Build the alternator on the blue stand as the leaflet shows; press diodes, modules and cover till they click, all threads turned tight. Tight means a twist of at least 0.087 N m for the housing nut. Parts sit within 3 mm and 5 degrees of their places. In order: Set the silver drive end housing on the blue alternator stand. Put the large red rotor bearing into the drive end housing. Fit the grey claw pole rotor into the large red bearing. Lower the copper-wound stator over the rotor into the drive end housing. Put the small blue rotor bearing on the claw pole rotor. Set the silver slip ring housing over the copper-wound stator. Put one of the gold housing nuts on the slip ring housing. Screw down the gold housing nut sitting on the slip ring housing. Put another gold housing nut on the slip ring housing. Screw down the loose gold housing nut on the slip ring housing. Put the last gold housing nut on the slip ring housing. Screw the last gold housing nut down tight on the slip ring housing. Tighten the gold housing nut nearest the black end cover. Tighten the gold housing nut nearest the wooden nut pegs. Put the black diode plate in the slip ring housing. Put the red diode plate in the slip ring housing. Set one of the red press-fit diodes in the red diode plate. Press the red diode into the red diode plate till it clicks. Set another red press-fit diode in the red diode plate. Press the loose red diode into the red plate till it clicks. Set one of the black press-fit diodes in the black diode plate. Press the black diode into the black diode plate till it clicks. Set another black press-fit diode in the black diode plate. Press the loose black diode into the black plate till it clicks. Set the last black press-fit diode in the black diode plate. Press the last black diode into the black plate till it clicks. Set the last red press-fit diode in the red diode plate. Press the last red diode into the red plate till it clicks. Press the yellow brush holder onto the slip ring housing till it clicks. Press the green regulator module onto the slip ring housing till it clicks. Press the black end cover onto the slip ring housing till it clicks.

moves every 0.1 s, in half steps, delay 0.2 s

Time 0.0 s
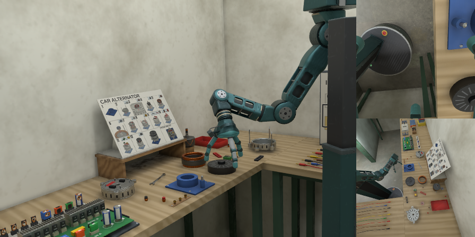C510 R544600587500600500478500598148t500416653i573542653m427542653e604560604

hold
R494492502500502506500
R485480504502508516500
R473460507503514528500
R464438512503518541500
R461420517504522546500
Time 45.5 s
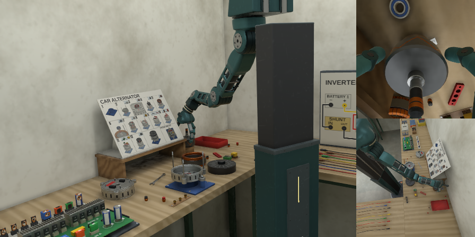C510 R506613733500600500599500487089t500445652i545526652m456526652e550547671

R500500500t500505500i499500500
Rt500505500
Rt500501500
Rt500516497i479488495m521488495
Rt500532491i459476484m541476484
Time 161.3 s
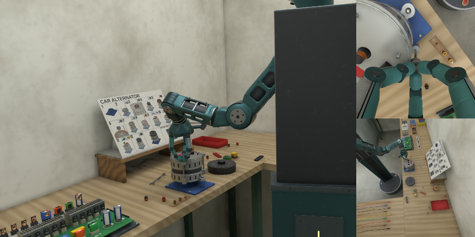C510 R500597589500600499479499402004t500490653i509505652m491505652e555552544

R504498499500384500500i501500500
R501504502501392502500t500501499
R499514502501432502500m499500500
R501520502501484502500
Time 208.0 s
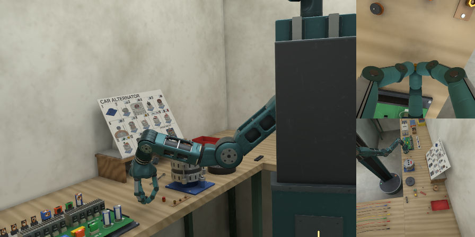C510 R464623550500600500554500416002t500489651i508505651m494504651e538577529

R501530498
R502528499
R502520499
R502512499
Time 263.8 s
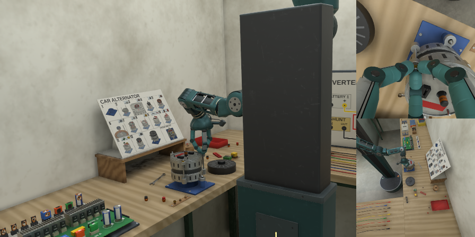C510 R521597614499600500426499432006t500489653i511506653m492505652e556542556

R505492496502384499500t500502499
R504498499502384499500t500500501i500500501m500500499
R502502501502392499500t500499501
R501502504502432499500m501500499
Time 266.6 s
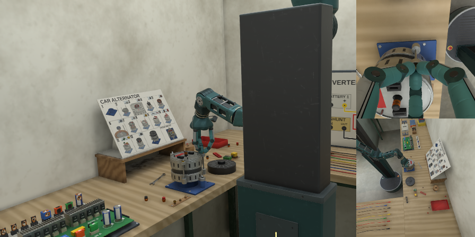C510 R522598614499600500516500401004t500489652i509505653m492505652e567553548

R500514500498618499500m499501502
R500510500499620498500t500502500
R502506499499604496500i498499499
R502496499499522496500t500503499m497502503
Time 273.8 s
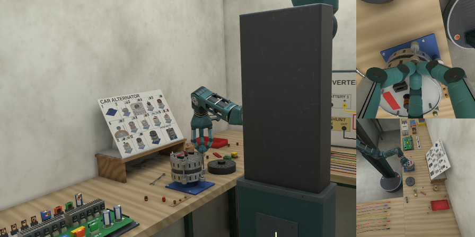C510 R522596614500600500520500402004t500491652i509505652m491505653e567553548

hold
R502500499500500500500
R502500499
R502502499
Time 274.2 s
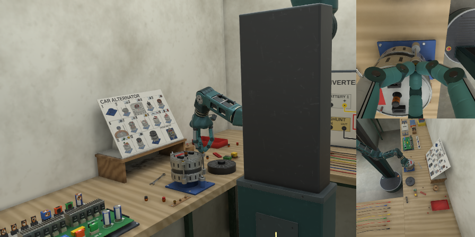C510 R522596614500600500530500405004t500490652i508505652m491505653e569554548

R500512500
R500520500500508500500
R499518498498548501500
R501514498498592499500
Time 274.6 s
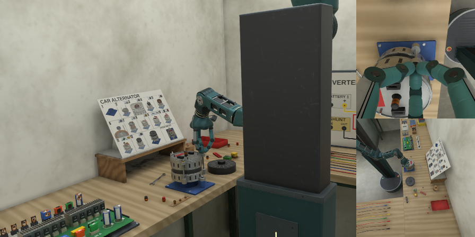C510 R522597614500600500528500404003t500490652i509505652m492505652e569554548

R500514500498614499500t500501500m499501501
R501512502499618498500
R501510502499618498500m498501502
R500506500499602496500m497501502
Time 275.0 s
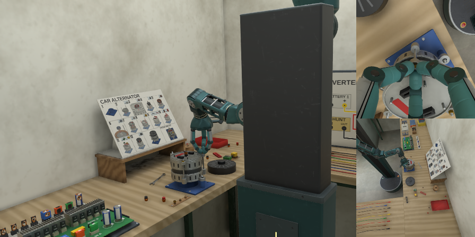C510 R521598614498600500455499411004t500489653i509505652m493504651e560547552

R502496499499522496500t500502499
R502488499499434498500m497502502
R502488499500392500500t500502499
R503492497500384500500m499500500
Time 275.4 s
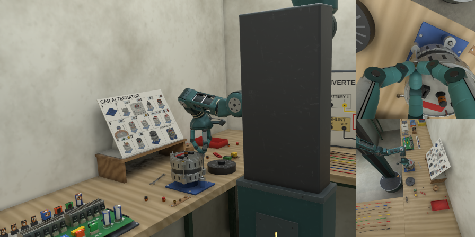C510 R521597614500600499440499420004t500490652i509505653m491505653e558545553

R503498497501384502500t500499500m501499499
R502502501502392501500
R501514504502432501500
R501522502500484500500
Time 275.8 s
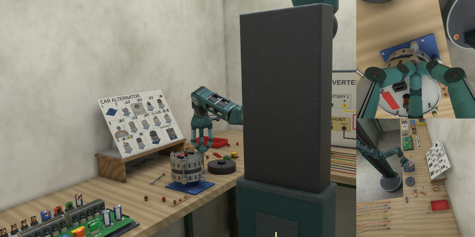C510 R522596614500600499520500402004t500490652i508505652m491505653e568553548

R499518498499546498500
R501514498499592498500
R500514500498614499500t500501500
R501512502498620499500
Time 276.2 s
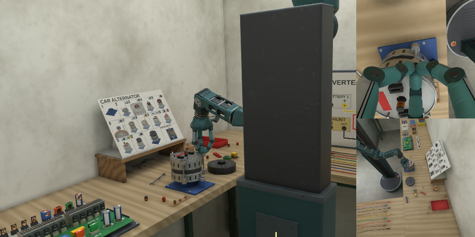C510 R522598614499600500497500400004t500489652i509505652m492504651e565552549

R501510502499620498500t500502500m498501502
R500506500499604496500t500502500
R502496499501522496500i499500500m497502503
R502488499501436498500
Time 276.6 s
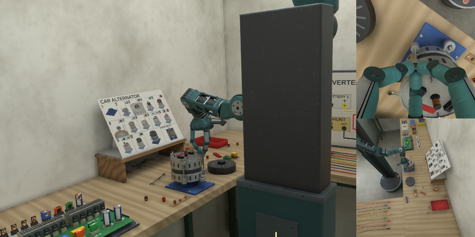C510 R521598614498600500424499435004t500489653i510505653m493504651e555541556

R501488498500394500500
R503492497500384500500
R504498499502384499500m501500499
R502502501502392499500t500499500
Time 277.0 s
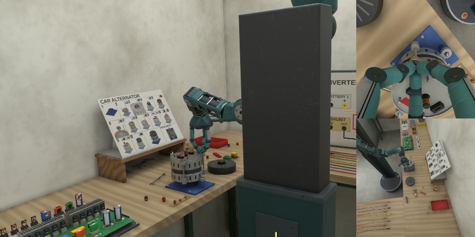C510 R521596614499600499479499402004t500491653i509505653m490506654e563550550

R501512504502432499500
R501522502500484500500
R499520498498544501500
R501514498498592501500
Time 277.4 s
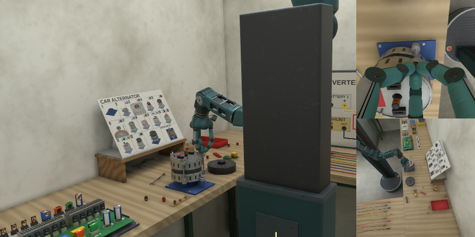C510 R521598614500600500528500404004t500490653i509505653m492505652e568554548

R500514500499614498500
R500512500499620496500
R500510500499620498500t500502499m498501502
R500506500499604498500
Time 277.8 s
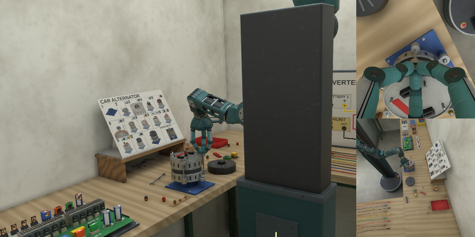C510 R521598614499600500455499411004t500489653i509505652m493504651e560547552

R502496499499522496500m497502503
R502488499499436498500t500502499m497502502
R501488498500394500500i498499499
R503492497502386499500
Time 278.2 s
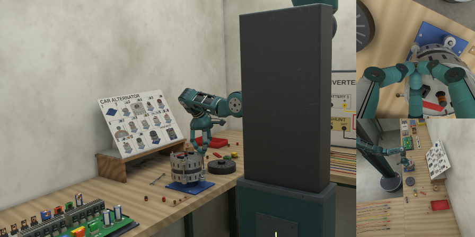C510 R521597614499600499440499420004t500490652i509505653m491505653e558545554

R504498499502384499500t500500501m500500499
R502502501502392499500i501500500m501499499
R503502503502432499500
hold
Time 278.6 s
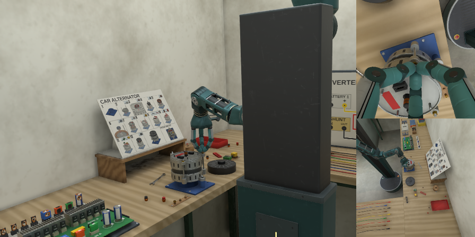C510 R521596614500600499520500402004t500490653i508505652m491505653e567553548

R500500500
R499500498500500500500
hold
R502502499
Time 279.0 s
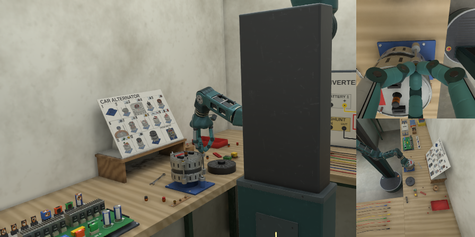C510 R522596614500600500530500405004t500490653i509505652m491505652e568554548

R502512499
R500522500500508500500
R499518498498548501500
R501514498498592501500t500499499i499500500
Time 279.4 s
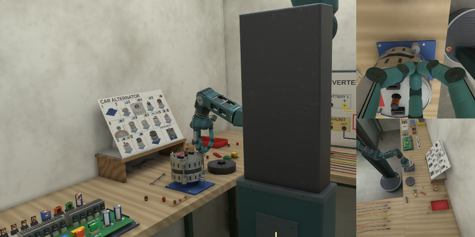C510 R522598614500600500528500404003t500490653i509505652m492505652e569554548

R500514500498614499500t500500499
R500512500499618496500m498501502
R501510502499618496500t500502499
R502506501499602498500
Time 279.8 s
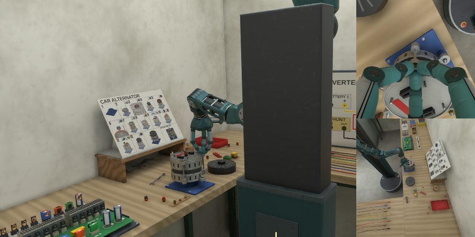C510 R521598614499600500455499411004t500488653i510506653m493504651e560547552

R502496499499522498500m496502503
R502486499499436498500t500502500i498499500
R502488499500392500500i498499499m497502502
R504492499500384500500m499501500
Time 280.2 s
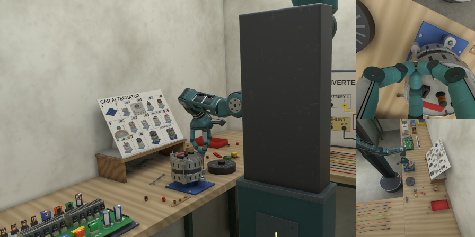C510 R521597614499600499440499420004t500490652i509505653m491505653e558545553

R503498497502384499500i500500499m501500499
R502502499502392501500t500499500i501500500
R501514502502432501500
R501522504500484500500
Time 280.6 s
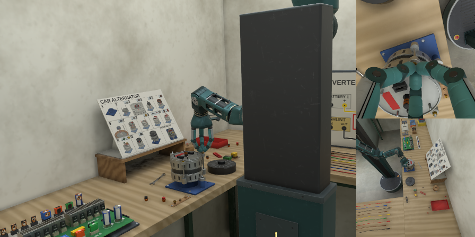C510 R522596614500600500520500402004t500491652i508505652m490506653e568553548

R500518500498544499500
R501512498498592499500
R500512500499614498500t500501500
R501512502499620498500
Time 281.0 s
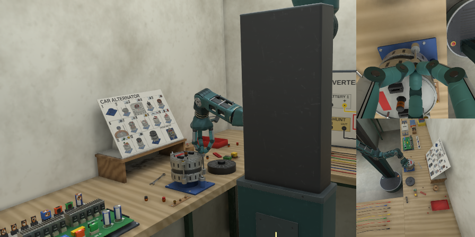C510 R522598614499600499497499400004t500489653i509505652m492504651e565552549

R501510502499620498500m498501502
R502506499499604496500t500502499m497502503
R502496499499524496500
R502486499499436498500t500503499i498499500m497502503
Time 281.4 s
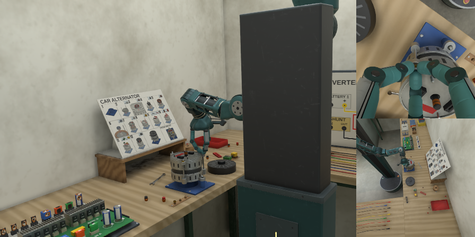C510 R521598614498600500425499434004t500489653i510506653m493504651e555541556

R501486498502394499500
R503492497502386499500t500501500m499501501
R504498499502384499500t500499500i500500499m501500499
R502504501502390499500i501500500
